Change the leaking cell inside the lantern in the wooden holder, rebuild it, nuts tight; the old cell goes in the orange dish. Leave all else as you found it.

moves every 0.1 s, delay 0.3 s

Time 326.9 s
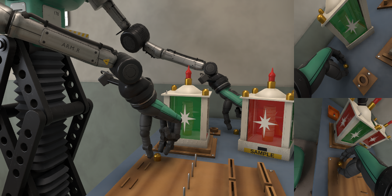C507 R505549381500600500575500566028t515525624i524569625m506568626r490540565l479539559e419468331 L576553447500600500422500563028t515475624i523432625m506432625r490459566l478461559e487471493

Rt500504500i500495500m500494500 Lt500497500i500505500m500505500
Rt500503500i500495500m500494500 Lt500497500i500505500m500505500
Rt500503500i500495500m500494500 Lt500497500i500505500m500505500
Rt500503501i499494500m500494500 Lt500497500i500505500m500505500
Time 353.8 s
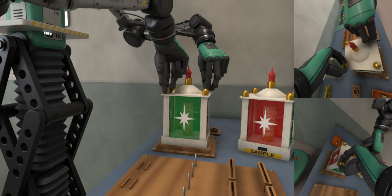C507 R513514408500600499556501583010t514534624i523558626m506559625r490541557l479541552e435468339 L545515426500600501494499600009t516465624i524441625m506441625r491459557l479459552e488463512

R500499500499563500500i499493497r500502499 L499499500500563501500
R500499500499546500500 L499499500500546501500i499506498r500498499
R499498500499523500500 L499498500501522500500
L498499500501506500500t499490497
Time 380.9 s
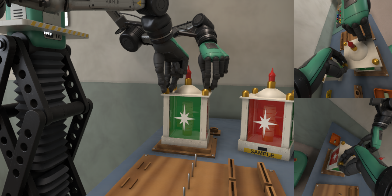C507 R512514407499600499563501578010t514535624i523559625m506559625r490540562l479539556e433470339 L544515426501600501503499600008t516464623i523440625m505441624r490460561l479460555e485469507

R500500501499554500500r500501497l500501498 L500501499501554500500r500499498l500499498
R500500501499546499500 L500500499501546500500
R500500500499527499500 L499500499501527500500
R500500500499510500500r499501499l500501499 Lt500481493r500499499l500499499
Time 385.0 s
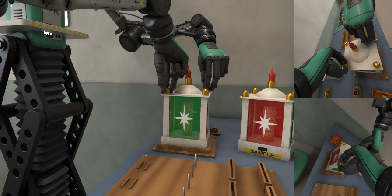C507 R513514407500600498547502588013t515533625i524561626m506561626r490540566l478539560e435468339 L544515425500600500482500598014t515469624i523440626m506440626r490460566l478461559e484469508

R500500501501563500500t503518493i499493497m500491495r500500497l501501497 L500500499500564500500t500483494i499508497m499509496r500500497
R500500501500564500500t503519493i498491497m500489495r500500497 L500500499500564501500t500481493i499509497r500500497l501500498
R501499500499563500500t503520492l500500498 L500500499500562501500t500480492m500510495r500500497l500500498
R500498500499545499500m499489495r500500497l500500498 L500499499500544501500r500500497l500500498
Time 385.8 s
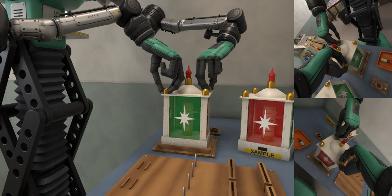C507 R512514408499600500599501485009t515536624i523560625m507560625r490540560l479540554e422483360 L545515426500600500587500550008t517465624i524442625m506441625r490460560l479460554e503455483

Rr500501499l500501499 Lt498485495i499506498m500508497r500499499
Lt498487496i499505498m500507497r500499499l500499499
R501499499 Lr500499499
Rr499501499l500500499 Lt498485494i499506497m500508496r500499499
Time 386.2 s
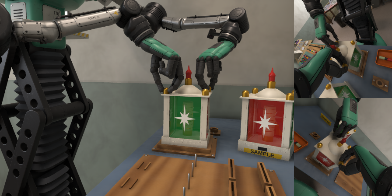C507 R512514408500600499598500481009t515536624i523560625m506560625r490541557l478541552e422483361 L545515426501600500589499546009t516466624i523442625m506441625r490459557l478459552e503454482

Lt498486495i499505498m500507497
Lt498483494i499506498m500508496
Lt499481493i498507498m499509496r499499500
Rt501512496i499494498m500493497 Lt499489496i499504498m500506497
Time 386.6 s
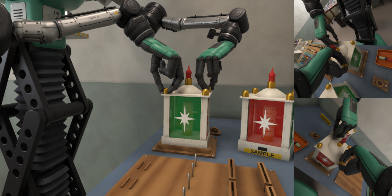C507 R512514408500600499598500481009t515536624i523560625m506560625r490542556l478542551e422483361 L545515426501600500589499546009t516466624i524442624m506441625r490458556l478458551e503454482

Rt500502500i500499500m500499500 Lt500498500i500501500m500501500r500501500
Rt500499500i500501500m500501500 Lt500501500i500499500m500499500r501501500
Rt500499500i500502500m500502500 Lt500502500i500498500m500499500
R500500499500491500500t500499500i500503500m500502500 L499500500500491500500t500502500i500498500m500498500
R500500500500468500500t500499500i500503500m500503500 L499500500500469500500t500502500i500498500m500497500
R500500500500448500500t500499499i500502500 L500501501500448500500
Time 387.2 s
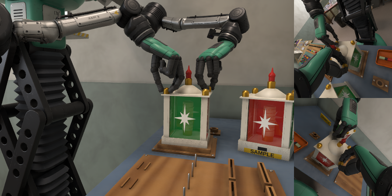C507 R512514408500600499598500481013t515533624i524561625m506561625r490542556l478541551e422483361 L545515425501600500589500546012t516468624i524441625m506439625r490458556l478458551e503454482

R500499499501439500500t500499499i500499500 L500500501499439500500
R500499499501437500500t499500500i500496500m500495500r501498510l501498509 L499499501499437500500t499495500i500502501m500505500r499502510l501503509
R500499499501437500500t500498501 L499498501499436500500
R501498499502446500500i500496501m500495500r500499508 L500498500498445500500i500504500m500505500
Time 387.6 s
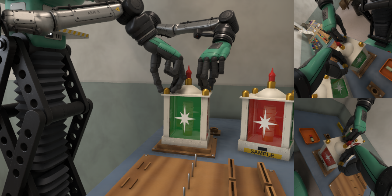C507 R513514408500600498596501529017t515532624i524564625m506564625r490542556l478541551e423479351 L545515425501600501557499582017t516470624i524439625m506437625r491458556l478458551e499460491

R501498499502469500500t500502499i499500500m500499499 L500499500498468499500t501495498i499502499m500504498
R500499500501498500500t501512496i499496498m500496497r500500499l500500499 L500500500499498499500t502487496i499505498m499508496r500499498l500499498
R498501500500530501500t502520493i499492496m500493496r500500497l501500497 L500500501501530500500t503481493i498507497m499509495r500500497l501500497e516493487
R498501500500551501500t502516495i499493497 L500500500501552500500t502484495i499506498l501500497
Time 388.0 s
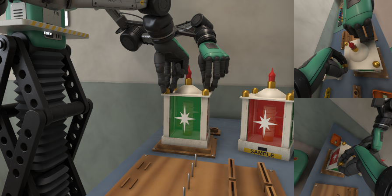C507 R513513407500600499547501588015t515530625i524560626m506560626r490540566l479539560e434468338 L544515425500600500482500598012t514467625i524441625m506439626r490460566l479461560e485468508

R499501501501561500500i499493498r500500497l501500497e469528524 L500500499500562500500t501486495i499507497m500508496r500500497l501499497
R499501501500563500500t503515495i498492498m499492497r500500497 L500500499500563500500t501484494i499508497m500508496r500500497l501500497
R500501501500564500500t504518494i498491497m499491496l500500498 L500500499500563500500t501481493i498509497m500509496l500500498
R500501500499555500500r500500497l500500498 L500499499501554500500t501480492r500499497l500500498
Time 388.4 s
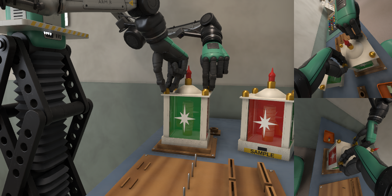C507 R513514407499600499580501560009t514535623i524559625m506559624r490540563l479539557e430470339 L544515426500600501527499596009t516465624i523441625m505441625r490460563l479461557e490466504

R500501500499533499500t504519493i499490496m500491496l500500498 L500499499501532501500t500480492r500499497l500500498
Rr500501497l500501498 Ll500499498
hold
R500501500 Lr500499498l500499499
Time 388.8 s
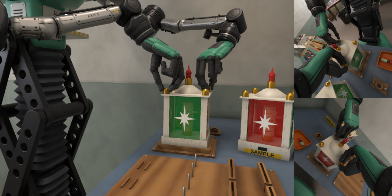C507 R512514408500600500599500485008t514535623i523559625m505558624r490540560l479540554e423482357 L545515426501600500587500549009t517465624i523441625m506441625r490459559l479460554e502456485

Rt503512496i498495498m500494497l500500499 Lt499488496i499506498m500505498r500499499
Rt500502500i500499500m500499500r500500501l500499500 L499500499500500500500t500498500i500501500m500501500r500500501
Rt500499500i500501500m500501500 Lt500501500i500499500m500499500r500501501l500501501
Rt500499500i500501500m500502500l500500501 Lt500501500i500498500m500498500
R500501500500491501500t500499500i500502500m500502500 L500501500500491499500t500501500i500498500m500497500
R500501500500468501500t500498500i500502500m500503500 L500501500500468499500t500501499i500497500m500497500
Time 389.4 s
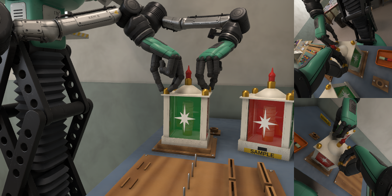C507 R512514408500600499598500480010t513534624i524559625m506559624r490541558l478540552e423483360 L545515425500600500589500545011t517467624i523441625m505441625r490459558l478459552e504454481

R500500500500448500500i500502500 L499500501500448500500
R499499499501439499500 L499499501499438500500t499501499
R499498499501437500500t502504501i499497501m500497501r500499508l501499506 L499499501499437500500t498497500i500504500m501504500r500500508l501501507
R500499499501437500500t502504501 L499499501499437500500t498497501
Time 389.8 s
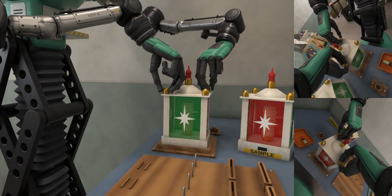C507 R512514408499600499600501508015t513532624i524561625m506562624r490541559l478540553e423481356 L545515425501600501574499568016t517469624i523438625m506438625r490459558l478460553e502457486

R502498499502446500500t501504500i500496500m500501500 L500499500498446500500i500504500m501504500
R501498500502469500500t501505498i499497498m500498498r500500501 L500499500498468499500t500501500i500501500m500501500
R500499500501497500500t501514495i499494497m500494497r500500497l500501498 L500500501499497499500t501494498i500503499m499504498
R500500500501528500500t501519493i498492497m500491497 L500500501501528499500t502484494i499506497m499508496r500500497l500500498
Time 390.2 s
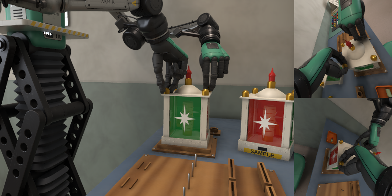C507 R512514407500600498558502581012t515533625i524560626m506561626r490540566l479539559e431470339 L544515425500600501496499600013t515468624i523440625m507439626r490460565l479461559e488467505

R500500500500549500500t500515495i499494498m500494498r500500497l501500497 L501501500501550500500l501500497
R500500501500560500500t501515495i499494498m500493498r500500497l501500498 L501500499501560500500t501485495i499507497m500508496r500500497
R500500501500563500500t502516494i499492497m499491496l500500498 L501500499500563501500t501484494i499508497m500509496r500500497l501499497
R501500500500563500500t504519493i498492497m499490495r500500497l500500498 L500500499500563501500t500482493i498509497m500510496r500500497
